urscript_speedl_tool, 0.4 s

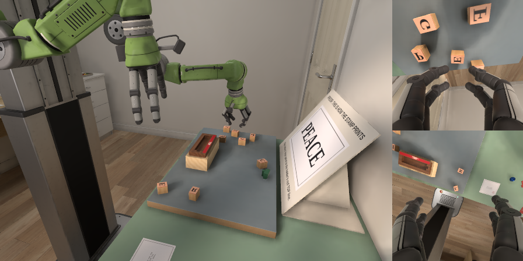R -104 148 491, 7 99 8, 3 7 -100, 126, tips 18 -74 147, 18 74 147, -18 74 147, -18 -74 147. L 184 363 921, 15 94 31, -88 -1 48, 36, tips 18 28 147, 18 -24 146, -18 -24 146, -18 24 146. Base. Camera 1212, 0 40 91, 100 1 0

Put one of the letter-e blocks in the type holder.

speedl(in_tool([0.000, 0.000, 0.000, 0.00, 0.00, 0.00]), a=5) # right
rq_move(0) # right
set_thumb([0.000, 0.000, 0.000]) # right
set_index([0.000, 0.000, 0.000]) # right
set_middle([0.000, 0.000, 0.000]) # right
set_ring([0.000, 0.000, 0.000]) # right
speedl(in_tool([0.006, -0.002, 0.017, 0.01, -0.02, 0.05]), a=5) # left
rq_move(182) # left
set_thumb([0.000, -0.005, 0.004]) # left
set_index([0.000, -0.028, 0.007]) # left
set_middle([0.000, -0.028, 0.007]) # left
set_ring([0.000, 0.028, 0.007]) # left
set_base([0.000, 0.000, 0.000])
